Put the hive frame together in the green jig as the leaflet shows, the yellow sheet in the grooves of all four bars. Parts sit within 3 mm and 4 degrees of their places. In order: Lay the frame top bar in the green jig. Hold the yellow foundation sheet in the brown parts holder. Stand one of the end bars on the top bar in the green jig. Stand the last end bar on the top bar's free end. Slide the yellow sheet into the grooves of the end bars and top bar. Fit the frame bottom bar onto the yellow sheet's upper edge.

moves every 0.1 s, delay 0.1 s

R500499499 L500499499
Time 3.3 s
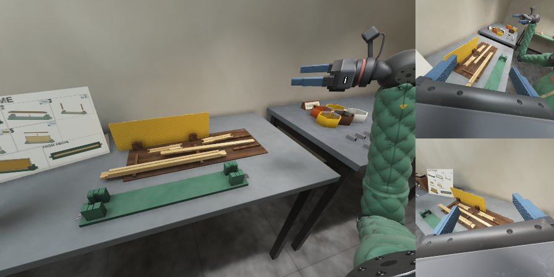C534 R568525380421516559557488581110e645634321 L384533326579520557559498419110e332632236 E480533

E506510
E521532
R500498498 E537556
E544567
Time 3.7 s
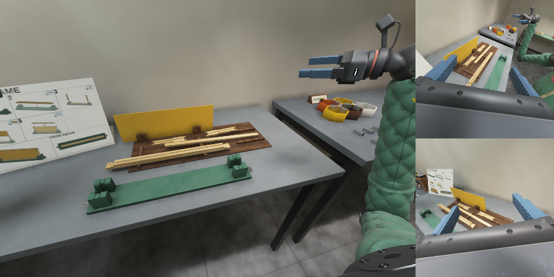C536 R572525379422516561559488580110e647633317 L387532329581520555557498418110e332631241 E482535

E536555
hold
hold
hold
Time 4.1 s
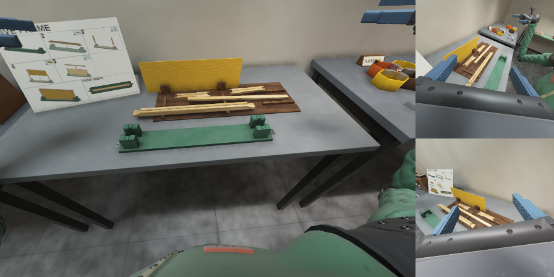C550 R596520368433516572571488569110e660628295 L404527349589520541542498409110e336626270 E491549

hold
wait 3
R499498499 L499498498
R499495499e500497500 L499495498e501498501
R500492499e499493500 L500492499e501494501
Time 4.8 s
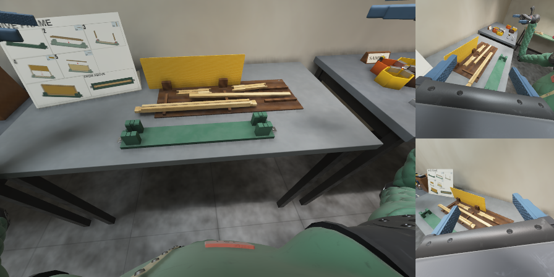C551 R596519367433516573572488568110e660628294 L405527349589520541542498409110e337626272 E491550

R500488498e499490500 L500489499e501490501
R500486498e499487500 L500486499e501488501
R499482498e500483500 L499482499e501484501
R499479499e500480500 L499479498e501481501
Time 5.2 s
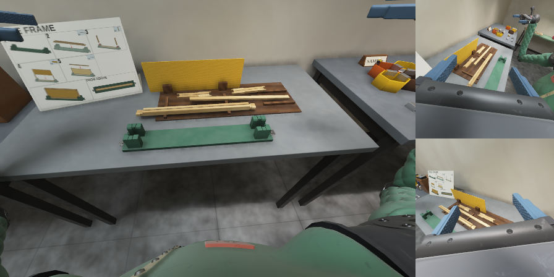C551 R596519367433516573572488568110e660629294 L405527350589520541542498409110e337627272 E491550

R500476499e501477501 L499476498e501479502
R500473499e502474502 L500473499e500476503
R500473498e502475502 L500474499e500477503
R500475498e501477501 L499476499e500478502
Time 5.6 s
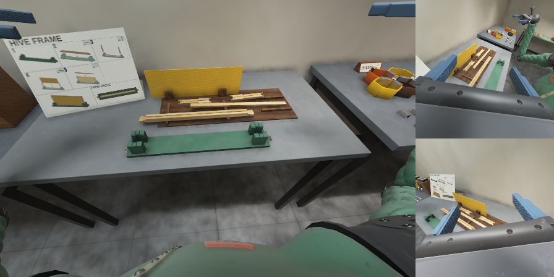C551 R596518367433516573572488568110e661628294 L405525349589520541542498409110e336626272 E491550

R499478499e499480501 L499479499e501480501
R499477499e500479501 L500478499e501480501
R500477499e500478500 L500477498e501479501
R500477498e500478500 L500477498e501479501
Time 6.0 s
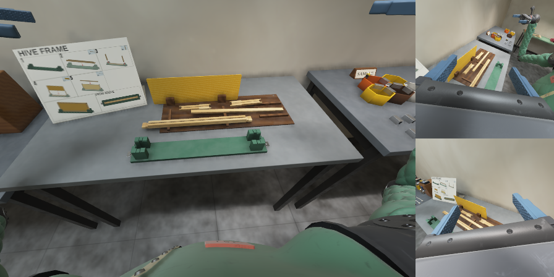C551 R596518367433516573572488568110e661627294 L405525349589520541542498409110e336626272 E491550

R499479498e499480500 L499479498e502481501
R499478498e499480501 L499479499e501481501
R500478499e499480501 L499479499e501480501
R500476499e500478501 L500477499e501479502
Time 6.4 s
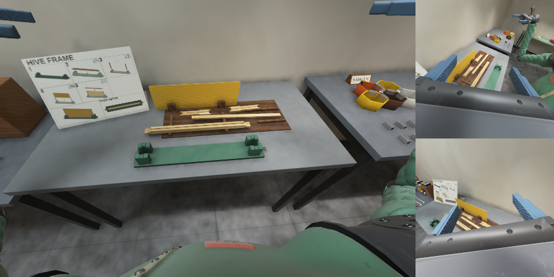C551 R596518367433516573572488568110e661628294 L405525349589520541542498409110e336626272 E491550

R500478499e500479500 L500478498e501480502
R500479498e500480500 L500478498e501480501
R499479498e499480500 L499479498e501481501
R499479498e499480500 L499479499e502481501
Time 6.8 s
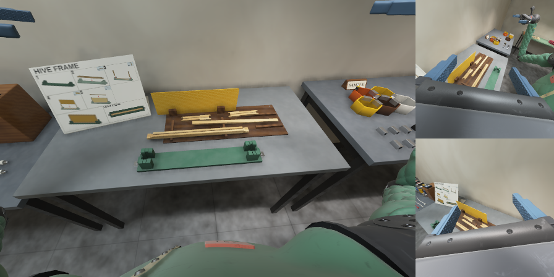C551 R596518367433516573572488568110e661627294 L405525349589520541542498409110e336626272 E491550

R499477499e500478501 L499478499e501479502
R500476499e500478501 L500477499e501479502
R500478498e500479500 L500478498e501480501
R500480498e499481500 L499479498e502481501
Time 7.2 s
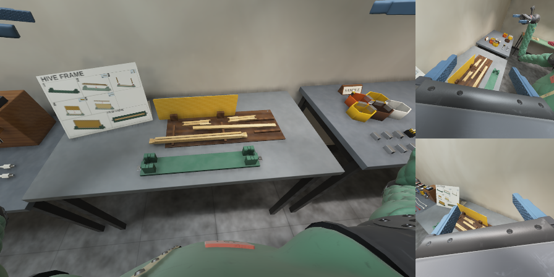C551 R596518367433516573572488568110e661626294 L405525349589520541542498409110e336625272 E491550

R499477498e500478501 L499477498e501479502
R499476499e500478501 L499477499e501479502
R500477498e500478501 L500478499e501480502
R500479498e500480500 L500479499e501481502
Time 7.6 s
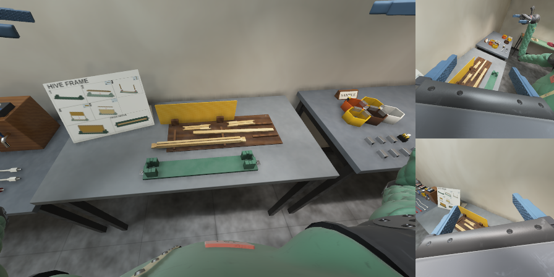C551 R596518367433516573572488568110e661627294 L405525349589520541542498409110e336626272 E491550

R500478498e500480500 L500479498e501481501
R499479499e499480501 L499480498e501481501
R499477499e500478501 L499477498e501480502
R499477498e500478500 L499477498e501479502
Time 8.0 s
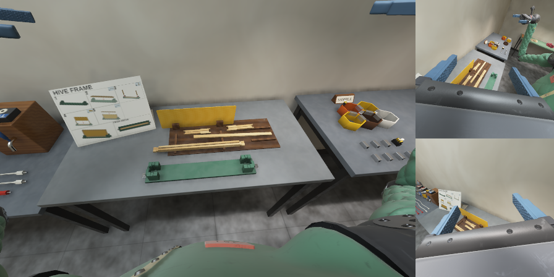C551 R596518367433516573572488568110e661627294 L405525349589520541542498409110e336626272 E491550

R500478498e499480500 L500478498e502480502
R500478498e499479501 L500478499e502480502
R500477498e500478501 L499478499e501479502
R499477498e500478501 L499478498e501479501
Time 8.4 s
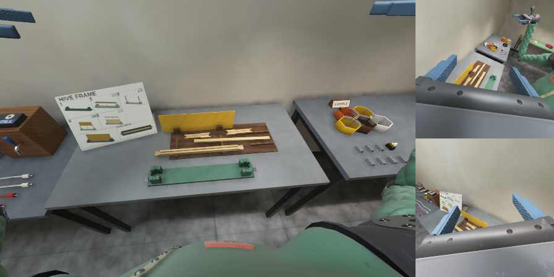C551 R596518367433516573572488568110e661628294 L405525349589520541542498409110e336626272 E491550

R499478498e500479500 L499478498e501480502
R499478498e500479500 L499478498e501480502
R500478499e500479501 L499479499e501480502
R500479499e499480501 L500479498e501481502
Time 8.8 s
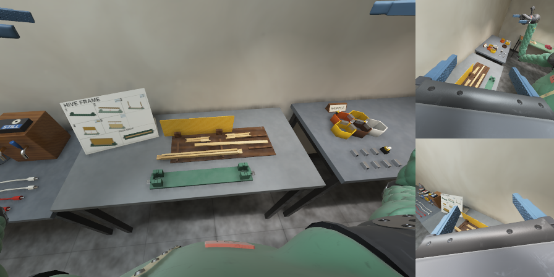C551 R596518367433516573572488568110e661628294 L405525349589520541542498409110e336626272 E491550

R500480498e499482500 L500481498e502482501
R499483498e497484499 L499483498e503484500
R499487498e496488499 L499487498e504488499
R499490498e498492499 L500491498e503492501
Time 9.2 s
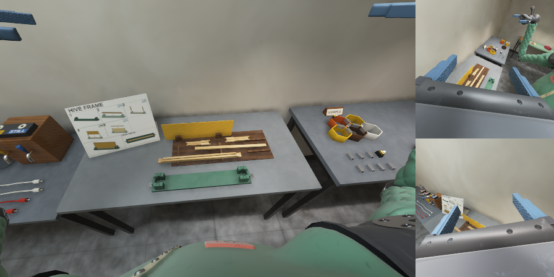C551 R596519367433516573572488568110e660627293 L405526349589520541542498409110e336626271 E491550

R500493498e500494500 L500494499e501495503
hold
hold
hold
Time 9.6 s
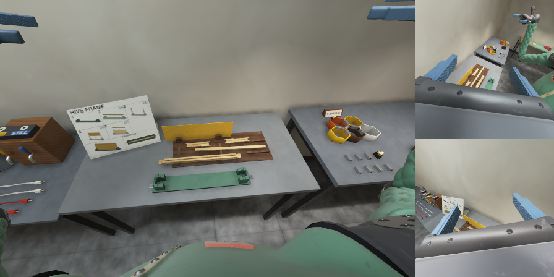C551 R596520367433516573572488568110e660629293 L405527349589520541542498409110e337626271 E491550

hold
L506511500501498503460
L514526504502495506460
L521538507503493508460
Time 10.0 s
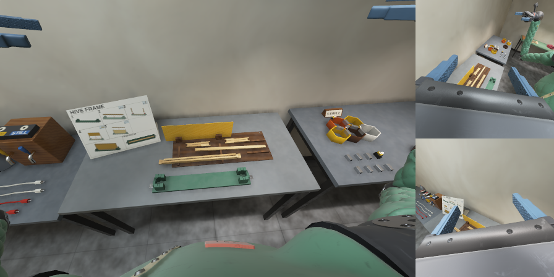C551 R596520367433516573572488568110e660628293 L406529349588522542543499410106e337627270 E491550

L524545509503491509470e508519483
L526548509503491510500e509519483
L525547509504491511500e508517484
L525549510504491511500e509517484
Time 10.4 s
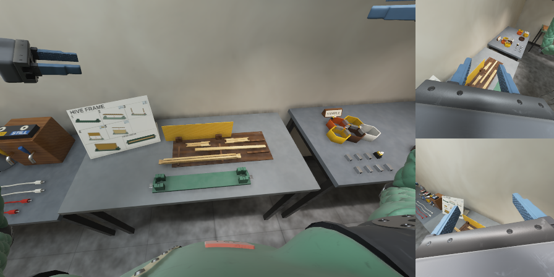C551 R596520367433516573572488568110e660628293 L416548354579531553553509416054e339634262 E491550

L525549509503491510500e510517486
L525548509503490511500e512517489
L525548509503490511500
L524547509503491510500
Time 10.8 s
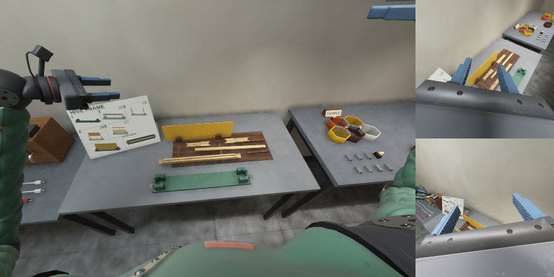C551 R596520367433516573572488568110e660628293 L429572359563540566562524426054e343642255 E491550

L524548508503492510500
L524548508501494510500
L524547508499497510500
L525548508498499509500e521517505
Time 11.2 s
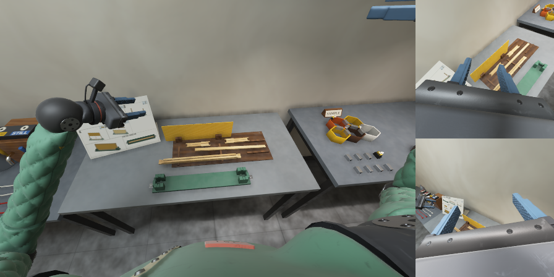C551 R596520367433516573572488568110e659628293 L440593364550547573565536433054e350650252 E491550

L526549507496501509500e521516507
L526548506493504508500
L526548506491506508500
L527549506490508508500
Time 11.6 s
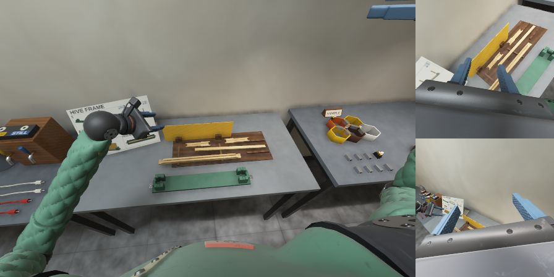C551 R596520367433516573572488568110e659628293 L451614368546558568558538428054e358656253 E491550

L527550505489510507500
L527548504488510506500e515503523
L527548504487511507500e518504525
L527548505487511507500e520503528
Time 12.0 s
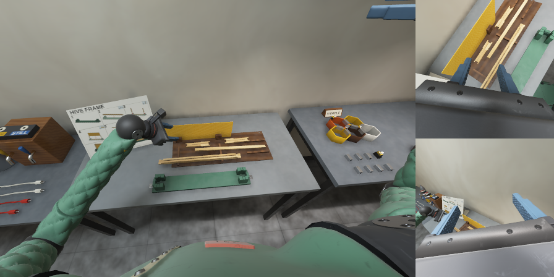C551 R596520367433516573572488568110e660628293 L464636370547573550543530415054e362657260 E491550

L527548505487511507500e520503528
L526549504487511507500e522503529
L526547504487511507500e524503529
L525547504487510507500e526502529
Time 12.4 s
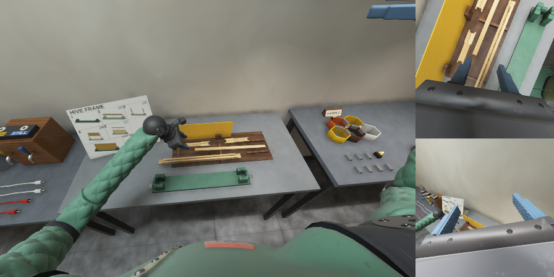C551 R596520367433516573572488568110e659628293 L475658373545585527526517405054e370659271 E491550

L525545504488510506500e527501528
L520536503490509505500e523501523
L513525502493506504500
L506512500497503502500
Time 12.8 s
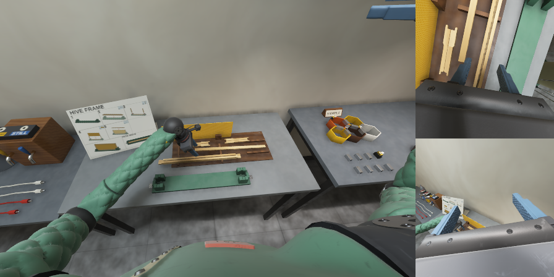C551 R596520366433516573572488568110e659628293 L485676375539592506511502401054e380660281 E491550

hold
hold
hold
hold
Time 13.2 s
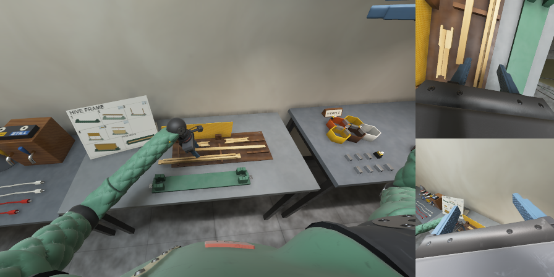C551 R596520366433516573572488568110e659628293 L486678375538592504509500400054e382660283 E491550

hold
L499498500
L499497499
R498498498
hold
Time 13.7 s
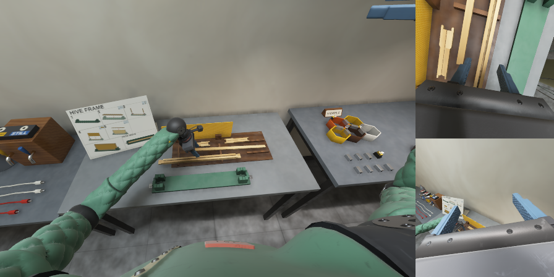C551 R596520366433516573572488568110e659628293 L486678375538592504510500400054e382660283 E491550

hold
hold
L502513500
L504528500
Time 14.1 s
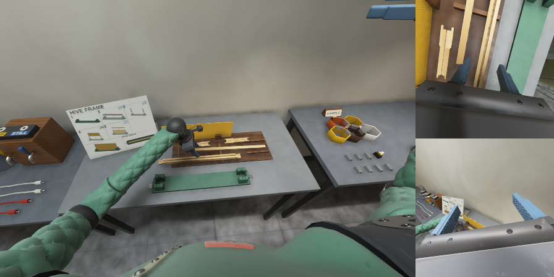C551 R596520366433516573572488568110e659628293 L486678375539592504510501400054e382660283 E491550

L505534500e510509495
L504533500e511509495
L502528499e509506496
L499520499
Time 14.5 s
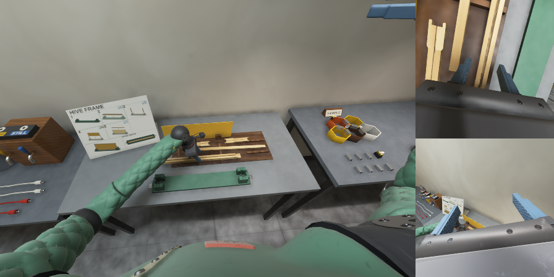C551 R596520367433516573572488568110e659628293 L488693375539592504509500400054e384662280 E491550

L499510499
hold
hold
L499498499500500500460
L499498499500500500460
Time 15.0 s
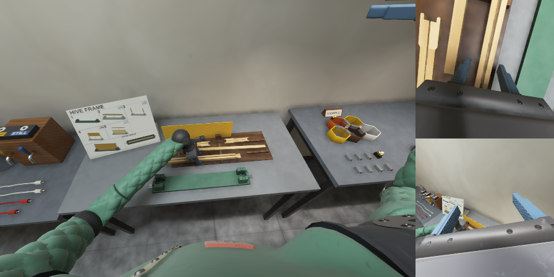C551 R596520366433516573572488568110e659628293 L488697376539592504510500400054e385664278 E491550

L499499499500500500460
L500499499500500500464
hold
hold
hold
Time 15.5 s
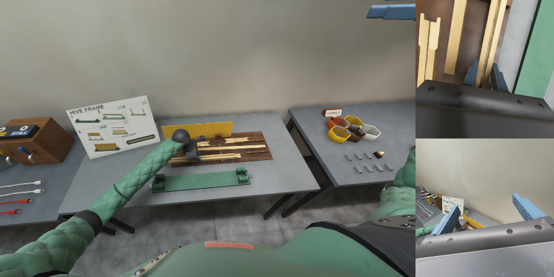C551 R596520367433516573572488568110e659628293 L488697376538592504510500400026e385663279 E491550

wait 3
L499485498
L499471496
L500462486e498497505
L502463473
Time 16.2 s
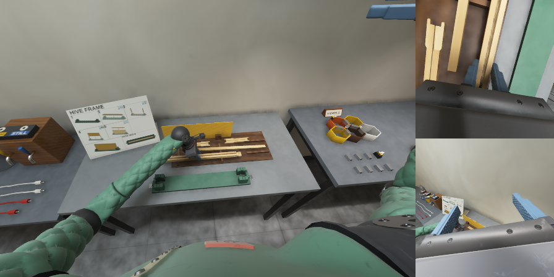C551 R596520367433516573572488568110e659628293 L488690374538592504510500400026e384662280 E491550

L503475459
L504487450
L505495448e494508474
L504498451e496508474
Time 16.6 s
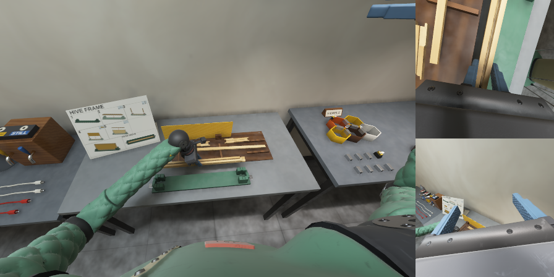C551 R595519366433516573572488568110e659628293 L490681357538592504510501400026e380663273 E491550

L503504464e498506480
L502508477
L501506489
hold
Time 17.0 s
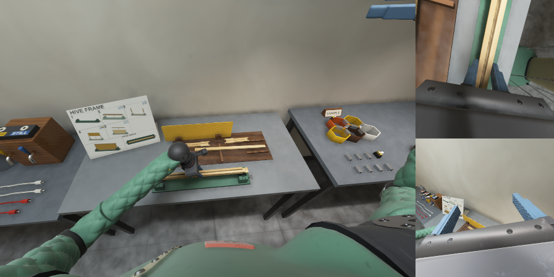C551 R596520367433516573572488568110e659628293 L492683344538592504510500400026e378666264 E491550

hold
hold
L499503499
L498508498
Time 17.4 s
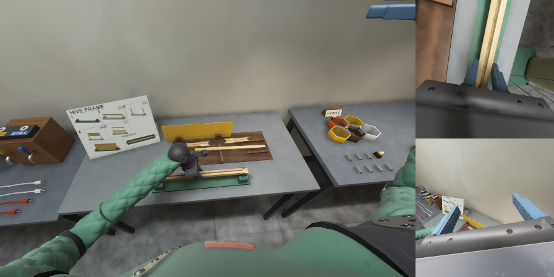C551 R596520367433516573572488568110e659628293 L492683343538592504510500400026e377666263 E491550

L499510498
L499511499
L499514499
L499517499
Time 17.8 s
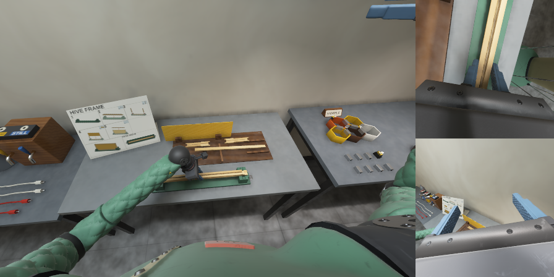C551 R596520367433516573572488568110e659628293 L491689343538592504509500400026e377666261 E491550

L500517499
L499514499
L499513499
L499511499e505503497
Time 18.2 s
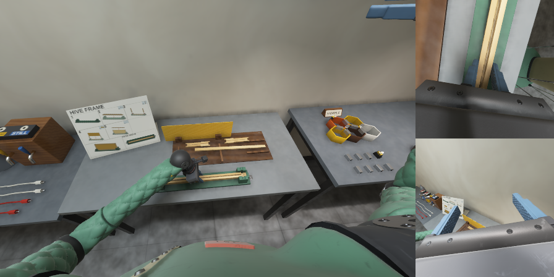C551 R596520367433516573572488568110e659628293 L491696343539592504509500400026e377667259 E491550

L499506499
L500503499
hold
hold
L500500499500500500523
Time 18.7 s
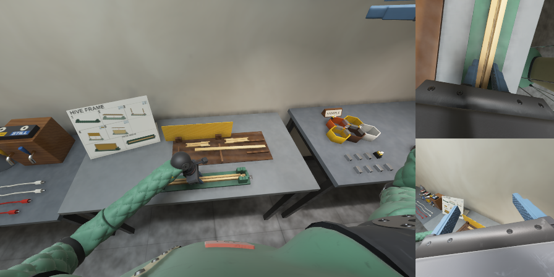C551 R596520367433516573572488568110e659628293 L491699343538592504510500400026e378668258 E491550

hold
hold
L499498499
L498495499
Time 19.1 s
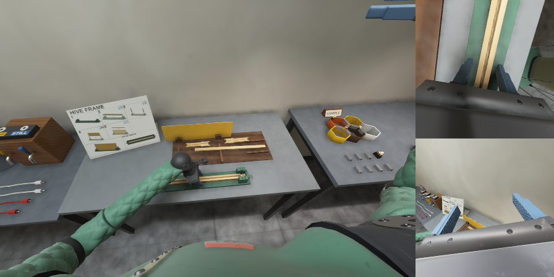C551 R596520367433516573572488568110e659628293 L492699343538592504510500400049e378668258 E491550

L494484499
L491470500500500500488
L489457507500500502500
L490453516500500506500e504490536
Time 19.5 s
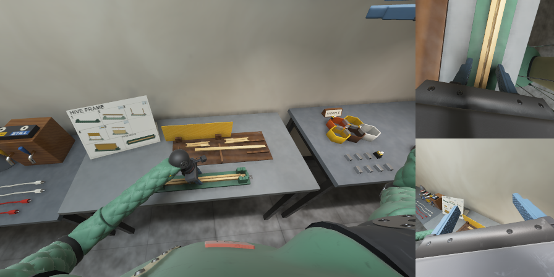C551 R596520367433516573572488568110e659628293 L490693343538592504510500400049e376666259 E491550

L495455528499500510500e515489551
L499460538498500513500e523486563
L501462543498500514500e527481567
L502464543499500515500e527476565
